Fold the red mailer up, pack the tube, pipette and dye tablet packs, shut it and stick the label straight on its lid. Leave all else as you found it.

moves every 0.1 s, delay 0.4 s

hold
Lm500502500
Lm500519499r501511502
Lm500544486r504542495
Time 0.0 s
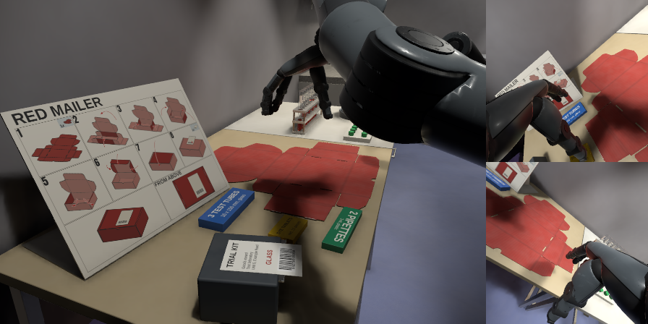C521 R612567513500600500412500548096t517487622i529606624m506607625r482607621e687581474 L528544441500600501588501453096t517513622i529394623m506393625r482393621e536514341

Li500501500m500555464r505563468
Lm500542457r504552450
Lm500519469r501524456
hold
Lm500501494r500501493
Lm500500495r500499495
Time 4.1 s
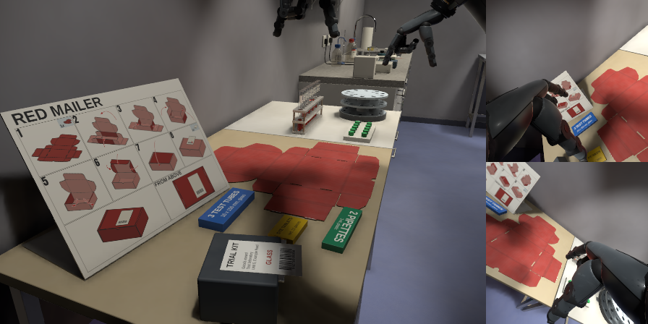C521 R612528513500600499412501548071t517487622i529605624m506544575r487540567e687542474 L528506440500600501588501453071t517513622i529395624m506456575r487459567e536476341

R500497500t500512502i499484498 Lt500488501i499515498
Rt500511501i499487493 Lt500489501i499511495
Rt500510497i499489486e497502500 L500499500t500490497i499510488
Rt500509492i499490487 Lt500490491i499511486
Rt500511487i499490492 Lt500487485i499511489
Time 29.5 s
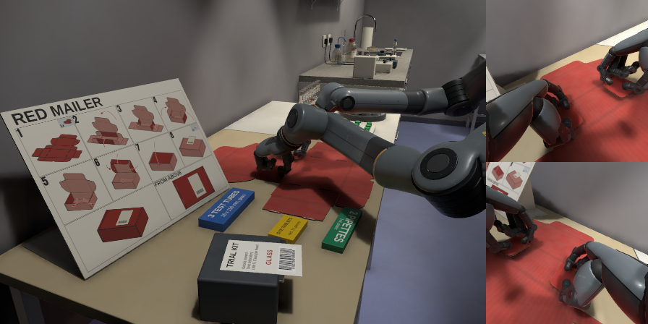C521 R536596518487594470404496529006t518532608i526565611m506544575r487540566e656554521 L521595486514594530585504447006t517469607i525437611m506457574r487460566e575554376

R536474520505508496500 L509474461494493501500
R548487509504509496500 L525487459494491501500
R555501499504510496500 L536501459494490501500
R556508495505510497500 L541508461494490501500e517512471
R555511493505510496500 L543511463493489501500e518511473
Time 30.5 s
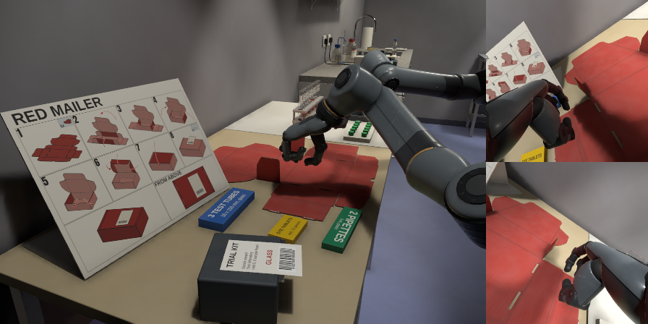C521 R574581531497600496415499552004t518532608i525562609m506544575r487540566e688548527 L537580449501600506596501471004t517469607i525439609m506457574r487460566e580557351

R518526494 L516526491
R506514497 L506514497
hold
R500500500
hold
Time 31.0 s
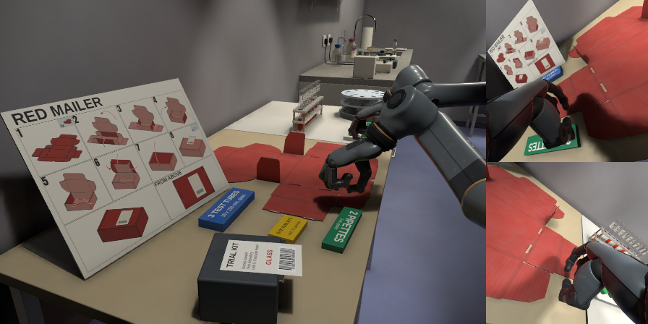C521 R597593526499600500421499561004t518532608i525562609m506544575r487540566e707547520 L555592435500600500598500480004t517469607i525439609m506457574r487460566e591560340

R499502500 L500502501
R497507500 L498506503
R497511500 L497510503
R498513500 L498513502
R499513499 L500513500
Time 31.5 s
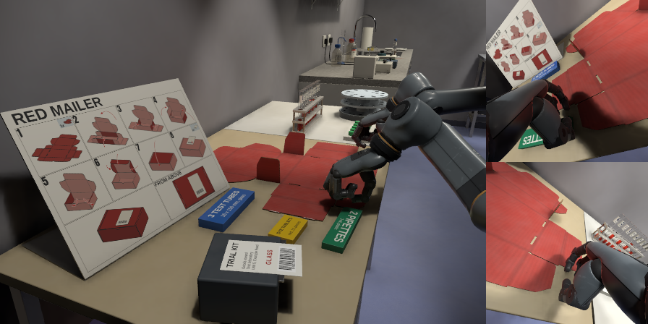C521 R597595526500600500420500561004t518532608i525562609m506544575r487540566e707548519 L556594434500600500598500480004t517469607i525439609m506457574r487460566e591561340

R500512499 L500513498
R500509497 L500510499
R499508495t499499500 L501506502
R497508492t500499500i500498500 L502505505
R496508491t500501499i499496498m500500498r500500498 L503505508
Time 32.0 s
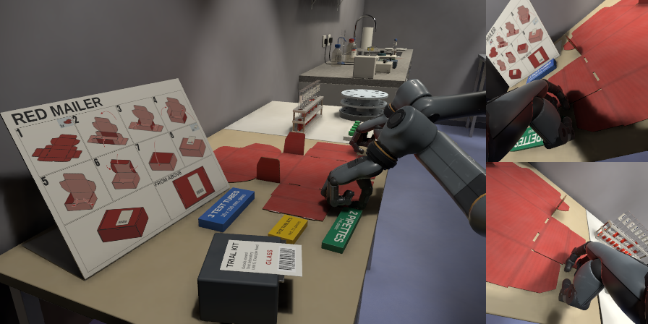C521 R596601526500600500420500561004t518532608i525561609m506544575r487540566e706550518 L555600435500600500598500480004t517469607i525439609m506457574r487460566e593561340

R497508492t501504499i500495498m500500497r500500497e495502501 L503505508i500499501
R498508493t500499501i500501501m500500501r500500501
R498505493i500502502m500500502 L503502506i500498502
R498500492t500496502i500502503m500500502 L503498506t500501501e496500504
R497495492 L503493507500501499500e495499505
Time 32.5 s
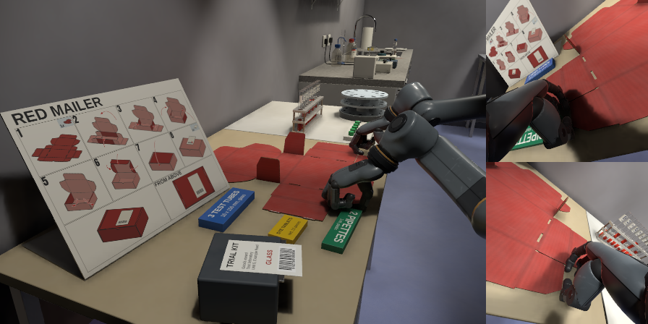C521 R595601524498600501421498561002t517533606i525560607m506544574r487540565e705551517 L556601437499600500598501480003t517468607i525440608m506457574r487460566e593562342

R496491492i500501502 L503489508
R496487491 L505485509i500501500
R496484488t500501500i500498499 L507483512i500502499
R495485485 L508484515501503499500i500503499
R493489482498496500500i500496498 L509488517501504499500
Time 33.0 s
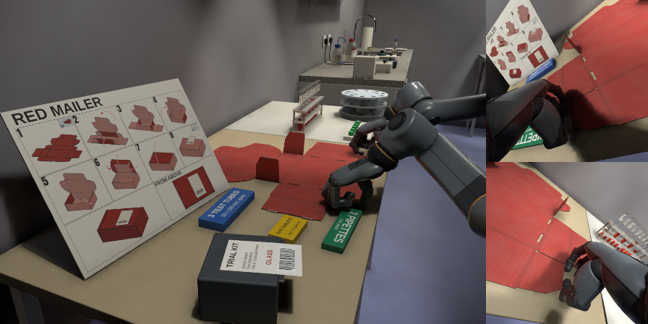C521 R595600524500600501421499562006t518531608i525563611m506544575r487540567e705551518 L556599437499600499598501482006t517469608i525436610m506457574r487460566e592562343

R492493480498493500500i500495499 L510493519501507498500i500504500
R492498478498490499500 L512497520500511498500
R493502476497488499500t500502499i500498500m500500499r500500499 L513501520501513497500
R493505475494487500500t501506497i500495499m500500497r500500497 L514504520503513496500t501499500i500502503
R495510478492487500500t501510495i499492498 L513508518505513495500i500502504
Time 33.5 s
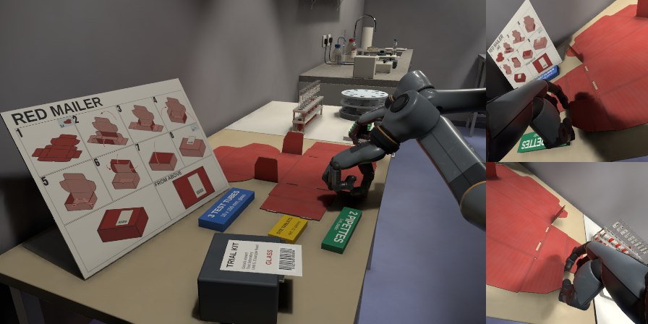C521 R593590521499600502420498560005t517532608i525563608m506544575r487540567e702550520 L557590440498600500598502481006t517469608i525437608m506457574r487460566e589562347

R497514482491487500500t502511494i499490499m500500497r500500497 L512513516505513495500e500498492
R498516484491487501500t501507497i499493502m500500497r500500497 L511515515505513495500i500500506
R500501504501502499500t499491504i500506508m500500503r500500503 L498501500499499500500
R503502510504507497500i501507509 Li500497508
Ri501510509 Li500495506
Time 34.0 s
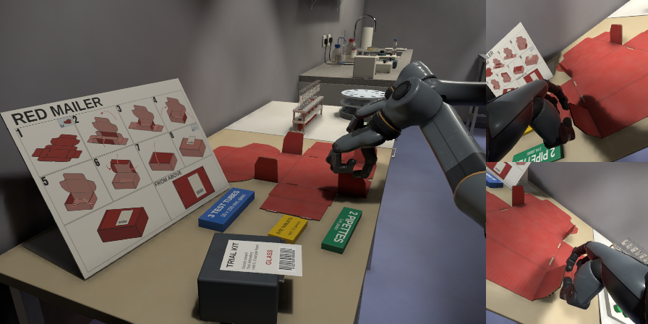C521 R588585512493600494410497544000t518539604i525557601m506544572r487540564e702548522 L560584449501599510592503462003t518469608i525441606m506457574r487460566e587561347

Ri501510508 Li500493505
Ri501511508 Li501492504
R497506500i501511507 L498505500i501492503
Ri501512506 Li501492503
Ri501512506 Li501492503
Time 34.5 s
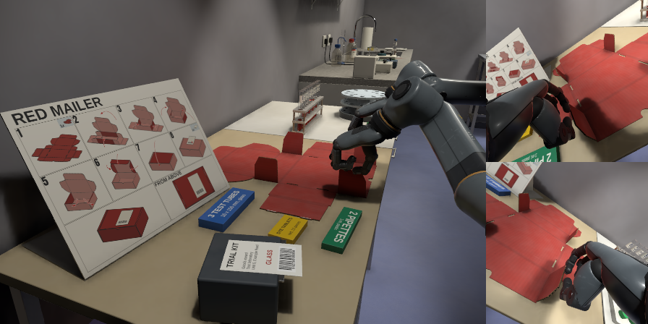C521 R588584512492599493410496544001t517533607i525556606m506544575r487540567e702548522 L560583450500599512592504461001t518468608i525444609m506457574r487460566e587561347

Ri501512506 Li501492503
Ri501512506 Li501492503
Ri501512506 Li501492503
Ri501513507
L498505501i500496502
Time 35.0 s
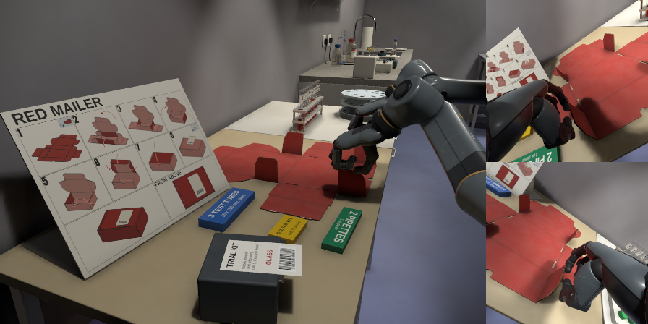C521 R588584512492599493410496543003t517532607i525559608m506544575r487540567e702548522 L560583450501599511592504461003t518468608i525441609m506457574r487460566e587560347

Lt499501500i500497502
R502506507501502497500t500497501i501514506 L496503496497498499500t499504500i500494501
R506502517502506495500t500497500 L491499485495494499500
R509504524503508494500i501513505 L488501478494491500500
R510506526503509495500t500499500i500495497 L488507475493491500500i500503499
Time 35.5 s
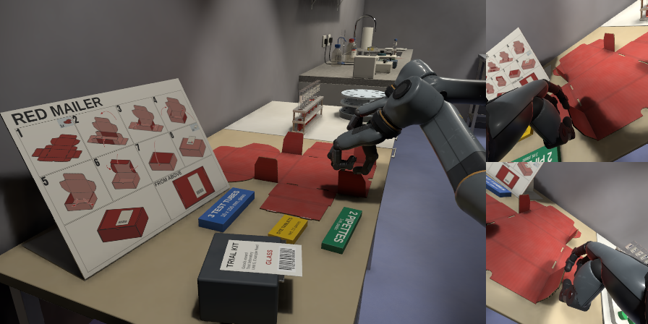C521 R588584512492599493410496543004t517532607i525562609m506544575r487540567e702548522 L560583450500599511592504461005t518468607i525436610m506457574r487460566e587560347

R511512521503508496500i499490495 L492512479494492500500t501500500i500505498
R508513514503507497500i499490495 L494513485495494500500
R504511508502504498500 L496510492497496500500
L498505498t500499500i500501500
R500502501
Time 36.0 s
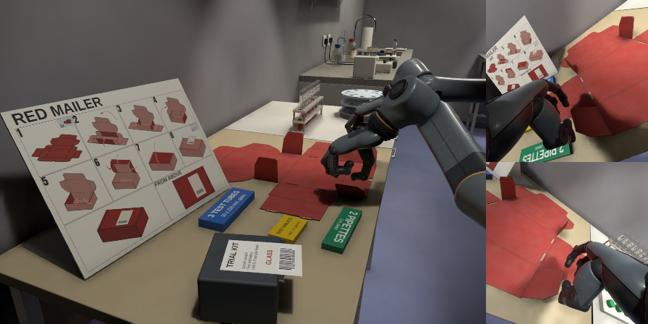C521 R592586522499600497416500554012t517529607i526571612m506544575r487540567e703547522 L555585440501600502596500472011t517472607i526433610m506457574r487460566e588560344

L501500500
Rt500502500i500497500 Lt500498500i500503500
Rt500501500i500499500 Lt500498499i500504498
Rt501503498i500496498m500500499r500500499 Lt500499500i500502500
Rt500499500i500499500m500500499r500499500 Lt500499499i500503499
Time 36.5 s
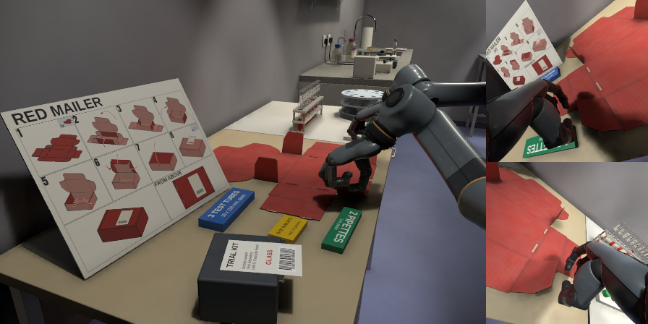C521 R594590525501600500418501558008t517529608i525564609m506544575r487540567e703548522 L554589437501600499597499477008t518471607i525436609m506457574r487460566e589560343

Rt500501499i500498499r500500499 Lt501494498i500506498m500500498r500500498
Rt500506498i499494498m500500498r500500498 Lt500501500i500501500m500500501r500501500
Rt500501500i500499500m500500501r500501500 Lt499501501i500497501r500500501
Rt500499501i500502502r500500501
hold
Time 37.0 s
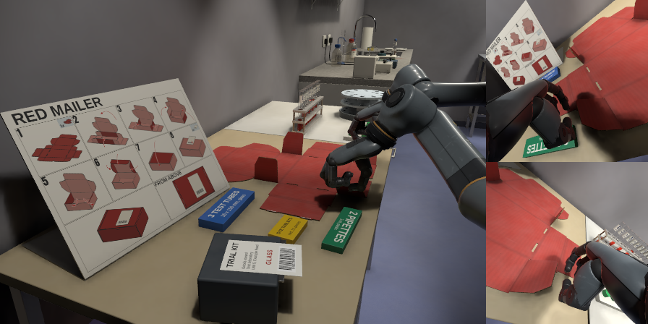C521 R594590525501600500418501558005t518531607i525561608m506544574r487540566e703548522 L554589437501600499597499477004t518469607i525440608m506457574r487460566e589560343

hold
R500507497500502500500i500501500 L501508502500498500500
R499514494500504500500 L502514505500497500500
R495512489500502500500 L504512511
R493506485500498500500 L507506516500502500500
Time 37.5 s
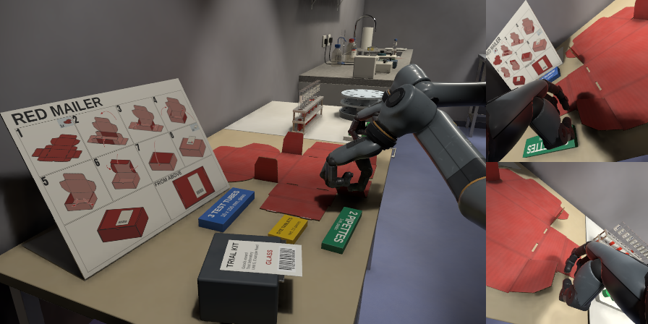C521 R594590525501600500418501558004t518532607i525561609m506544575r487540567e703548522 L554589437501600499597499477004t517469607i525439609m506457575r487460567e589560343

R493498484500494500500 L507498516500506500500
R493492486500491500500 L506492514501509500500
R493490486497489502500e498492508 L506490514503511499500
R493491485494489503500 L506492514506511497500
R493493485493490504500 L506494514508510497500
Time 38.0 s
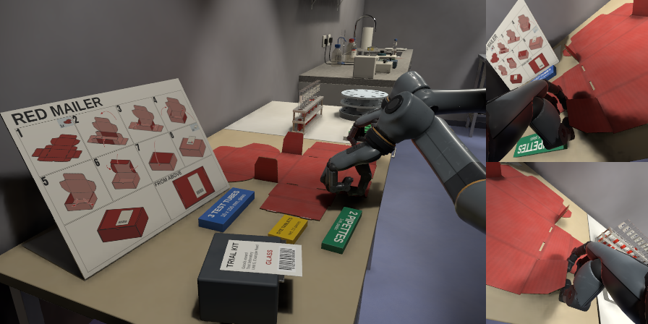C521 R592594520501600500419501558005t517531607i525561609m506544575r487540567e700551520 L557593442501600499597499477004t517469607i525439609m506457575r487460567e589563349

R493495485492490504500 L507495515509510497500e499496494
R492498483492489505500 L508497517509511497500
R491500482492489506500 L508500518510511498500
R492504482491492506500 L508505518510508497500i500500501
R493507483491496505500 L508507517510504496500
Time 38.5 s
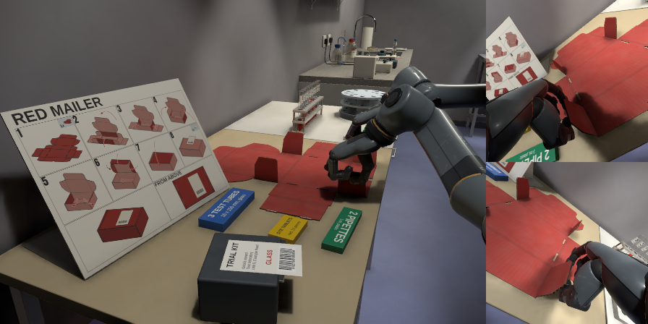C521 R588590512497600492409501542005t517531607i525561609m506544575r487540567e700548522 L560589450504600507591499459004t517469607i525439609m506457575r487460567e588561348

R493511484491499504500 L507510515510501496500
R494513486491500504500 L506513513509500496500
R495515488494500503500 L505516512
R496516490 L505516510502500499500
R497511494 L503511506
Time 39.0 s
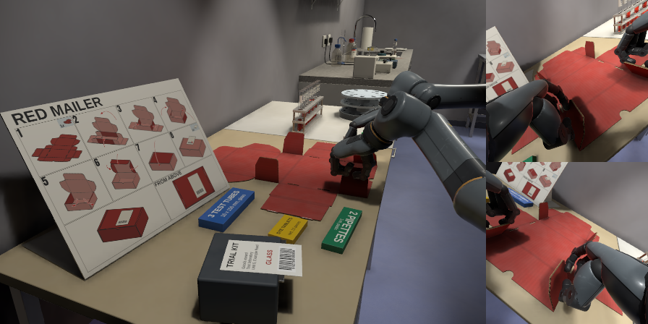C521 R583591502490597476404498529005t517531607i525561609m506544575r487540567e701551520 L564590460512597523585502447005t517469607i525439609m506457575r487460567e591563347

R499503498 L500503501
R502489505502500499500 L498488495498500501500i500500499
R505476511505500498500 L495476489496500502500
R509472519509501496500 L491472482491498504500e483489497
R511473526512503494500 L488474475487497505500
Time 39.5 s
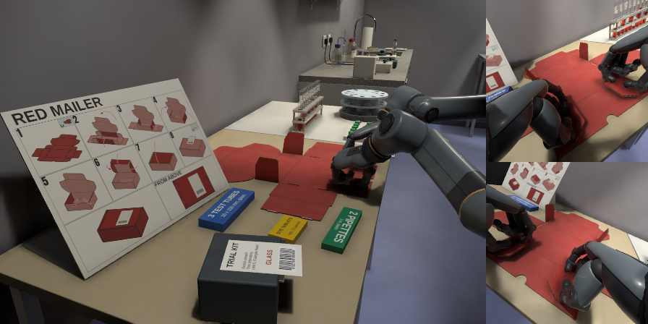C521 R581598497487594469404497529005t517531607i525561609m506544575r487540567e700555517 L567597466515594529585503447004t517469607i525439609m506457575r487460567e594565349

R512471533510506494500 L483470470489495504500
R510470539506508495500 L478469466492492502500
R504481546504509496500 L469480465494491502500
R498495552505509497500 L459494466494491502500
R492506554505509497500 L453506469494491501500
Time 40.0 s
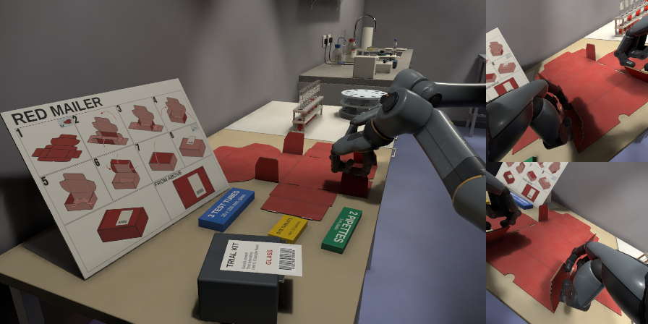C521 R585586507493598483405499531005t518531607i525561609m506544575r487540567e701546524 L562585456508598517586501450004t517469607i525439608m506457575r487460567e587560346

R489512555505509497500 L452512472495491501500e495489489
R489516553504509497500 L453516473495491502500e495490491
R490519550504509498500 L455518474495491502500e496493496
R489528541505509498500 L462527481495491502500e498499502
R489534531505508498500 L469534487496491502500e499503507
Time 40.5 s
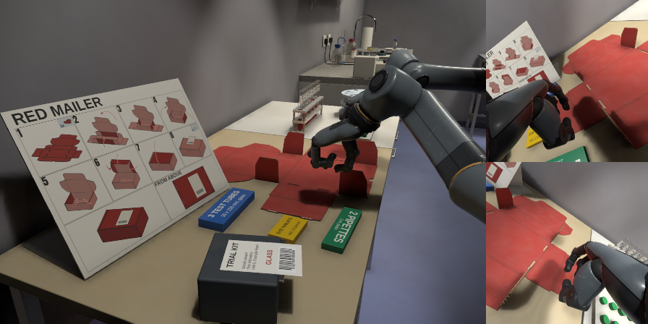C521 R585581534497600492412501547005t518531607i525561609m506544575r487540567e698542529 L542580438504600507594499465004t517469607i525439608m506457575r487460567e584554339

R492525516503505499500 L482525494
R497510505 L494509499499498501500
hold
R502499498501500500500
R500500499
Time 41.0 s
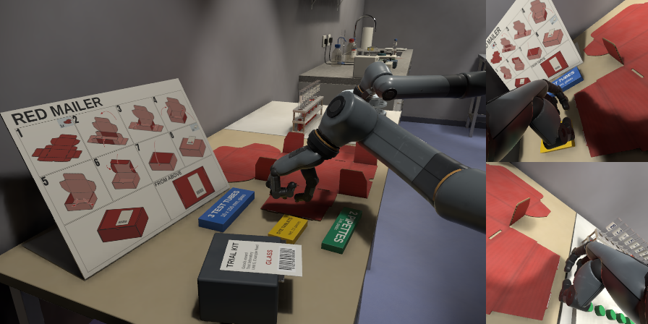C521 R580595556502600499420502560005t518531607i525561609m506544575r487540567e688546528 L521594427501600499598499480004t517469607i525439608m506457575r487460567e583553340

L500501500
hold
hold
hold
hold
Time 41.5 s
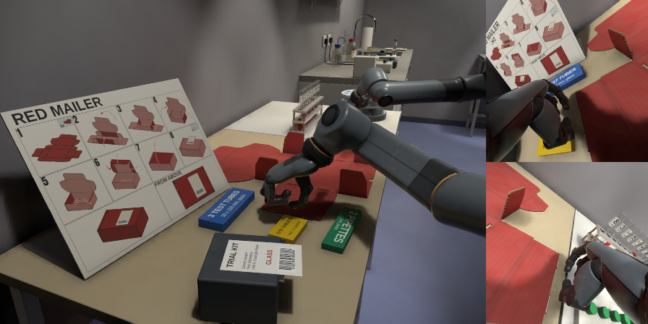C521 R579596556502600500420501561005t518531607i525561609m506544575r487540567e688546528 L521594427500600499598499481004t517469607i525439608m506457575r487460567e583554340

hold
R501502498 L502506500
R503503497 L504511500
R502504498 L504512500
R501505499 L501509498
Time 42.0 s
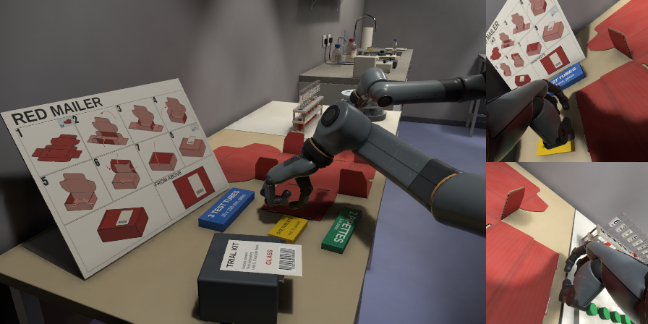C521 R579596556502600500420501561005t518531607i525561609m506544575r487540567e688546528 L521595427500600499598499481004t517469607i525439608m506457575r487460567e583554340

R500505500 L496506492
R500505500 L493502485
R500505499 L492499482
R501505499 L493499484
R501504500 L498500495
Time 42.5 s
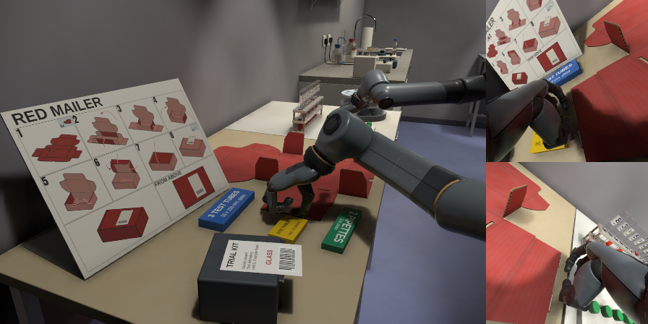C521 R580598555502600500420501561005t518531607i525561609m506544575r487540567e688547528 L522599427500600498598499480004t517469607i525439608m506457575r487460567e585555339

R500504501 L504501510
R500505501 L507502517
R500506501 L507504517
R500506499 L506506511
R500508498 L503506505
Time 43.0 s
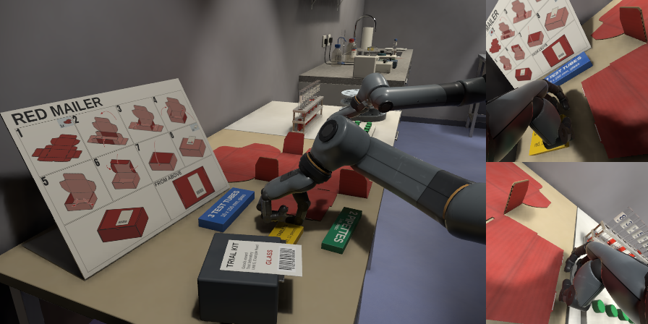C521 R580600555502600500420501561005t518531607i525561609m506544575r487540567e688548527 L519600421500600499598499480004t517469607i525439608m506457575r487460567e585554337

R499508495i500501501 L502504505i500500501
R497508492t500500501 L503504508t501500501
R496508490t500499502i500501502 L503504509
R496508490i500502502 L503504508500500499500e497500504
R496508491i500502503 L503504507i500498502
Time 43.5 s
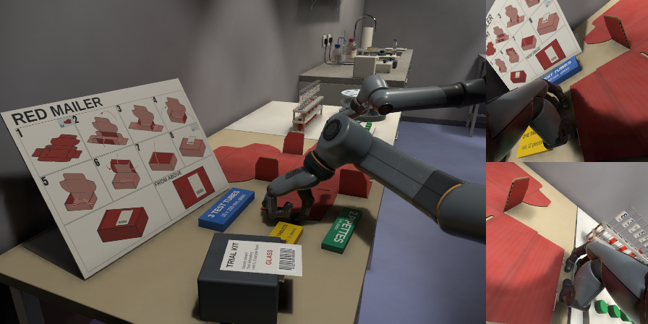C521 R580601555501600501420500561004t517532606i525561608m506544575r487540567e688549526 L522601427500600499598500481004t517468607i525439608m506457575r487460567e585556341

Lt500501502
R497507493t500498502i500503503 L503503507t500502502
R497506492t500497502 L503502507i500498502
R496503492 L502500507
R496501492 L502497507
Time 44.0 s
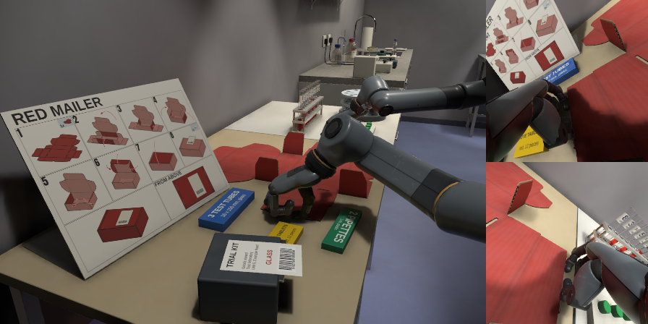C521 R579601553501600501421500562003t517533607i525560608m506544575r487540567e687550526 L523601429500600499598500482003t517467607i525440608m506457575r487460567e584556342

R496498493 L503495507i500498501
R496496493 L504493508t500500499
R496493492t500501499 L504490508i500502498
R496490491i500498499 L504489509i500503498
R495489490i500497498 L505489510i500504498
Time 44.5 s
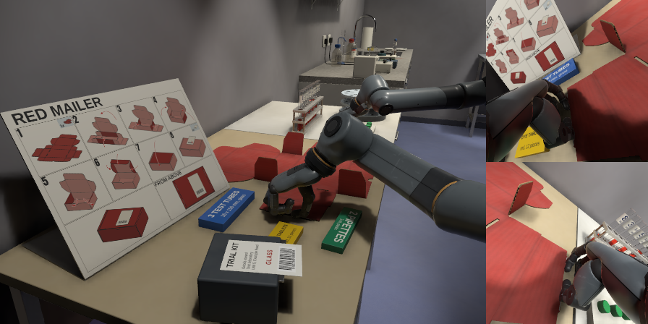C521 R579600553502600501421501562006t517530609i525562610m506544575r487540567e687549526 L523600429500600498598499482006t517469609i525436611m506457575r487460567e584556342

R495489489i500496498 L506490511i500505498
R494491488i499495498 L507491512
R494493486i499494498 L507493513i500505498
R494494485i499494498e497498502 L508494514t500499499m500500499r500500499
R494496484e496498502 L509495515t501495498i500507497m500500497r500500497
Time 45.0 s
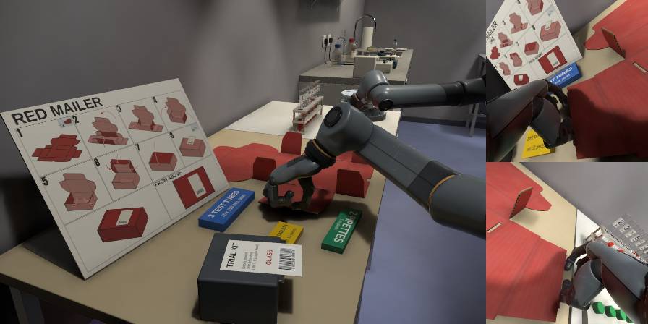C521 R579596552502600501421501562007t517531608i526565611m506544575r487540567e687548527 L523595430500600498598500482006t517469608i526436610m506457575r487460567e583555343

R494498483i499495498 L509497515t501492497i499510496
R495500484t500499499i500497499 L508499512t501492497m500500497r500500497
R499499494t501503498i500497499m500500498r500500499 L503498502m500500497r500500497
R504490511t500501500i500502501m500500499r500500501 L495491489t499507503i500493504m500500503r500500503
R507487515500500500500t500500501m500500501r500500501 L494487484
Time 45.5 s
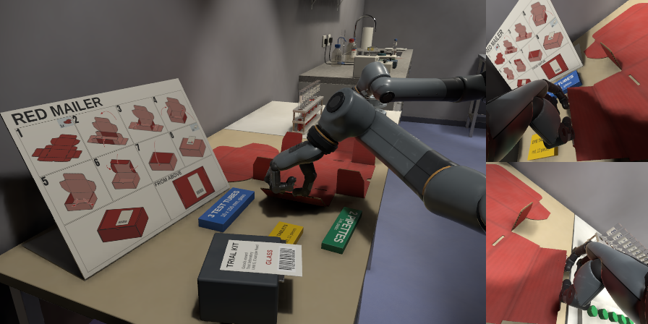C521 R577589549501600501421500562005t517531608i525562608m506544575r487540567e686547528 L524588434499600499598500482002t517466606i525439607m506457573r487459565e581555346

R506485512t500499501m500500501 L495485486
R504489508 L496490492r500500501
Rr500500499
hold
hold
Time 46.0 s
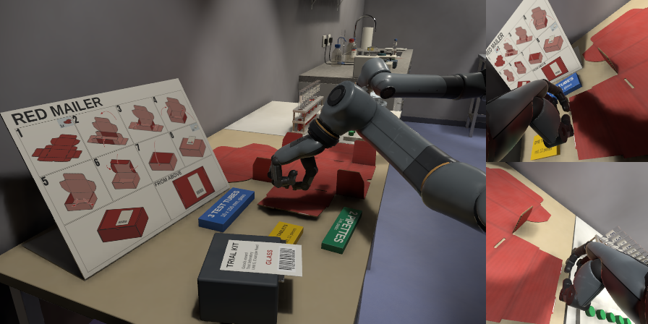C521 R578586551501600500421501561004t517532608i525561608m506544575r487540567e687544530 L524585432500600499598499481002t517467607i525440609m506457575r487460566e581553343

Ri500500501
R500500500t499497504i500505506
Rt499485513i501518515
Rt499469515i503534515
Rt501465510i503534508
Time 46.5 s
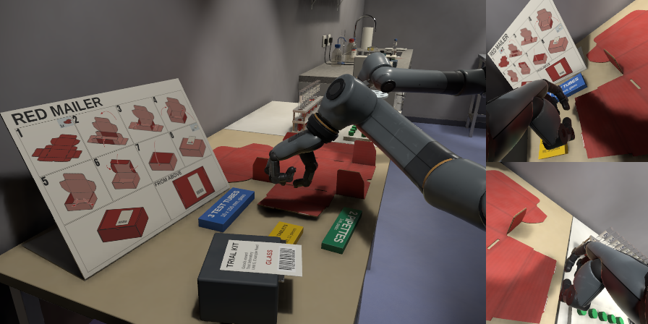C521 R578584552502600500421501561004t517532608i525561609m506544575r487540566e687544530 L523583430501600499598499481005t517469607i525439609m506457575r487460567e581553343

Rt501472503i502525500
Rt501485499
Rt500492498
hold
hold
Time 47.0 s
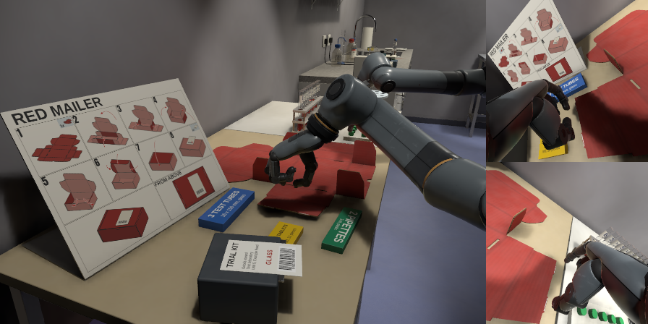C521 R578584552502600500421501561061t517495623i529601625m506544575r487540566e687544530 L523583431501600499598499481005t517469608i525439609m506457575r487460567e581553343

hold
R499494492t500505501i500499500 L503497512500508500500
R497488484500498500500t500514502i499494501 L506494524500516500500t500506501i500494500
R497486481502489502500t500518502i499489501 L506492529499524499500t500511501i501489500e486490507
R497486481503479503500t500515501i499486501 L506493529499531499500t500514501i501484500e485486504
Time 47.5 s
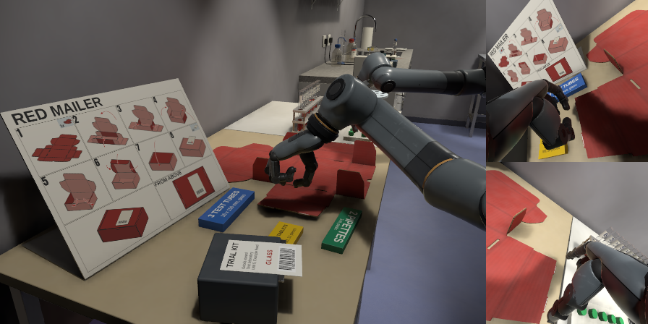C521 R578584552502600500421501561071t517487622i529605624m506544575r487540566e687544530 L523583431501600499598499481005t517469608i525439609m506457575r487460567e581553343

R499486480503474504500t500513500i499487500 L507492528500534499500t501514507i502483508
R499486479503473504500t500513500i499488500 L508492528500535499500t500516512i501482515
R501489479503474504500t500515500i499489500 L507492529500535499500t500519513i501486513
R502491479503474504500t500512500i499488500 L506493529500535499500t500518509i501486507
R504493478503473504500t500508500i499488500 L506495529500535499500i501491502
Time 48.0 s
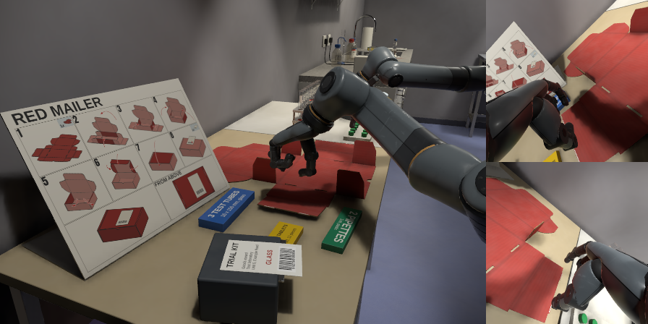C521 R577577542497600504408496538043t517507624i527589625m506544575r487540566e691540531 L527580445501600497579497439027t517483610i527422612m506457575r487460567e574548346

R506495477503474504500t500498500i500497500 L508497529500534499500
R508497477503474504500t501510497i499487497m500500498r500500498 L509498529500534499500t500502500
R509499478503473504500t500501500i500496500m500499500r500500501 L509500529500534499500
R509500479503473504500t500507498i499491498m500500499r500500499 L510503529500535499500
R509501478503473504500t501516496i499484495m500500497r500500498 L510505529500533499500
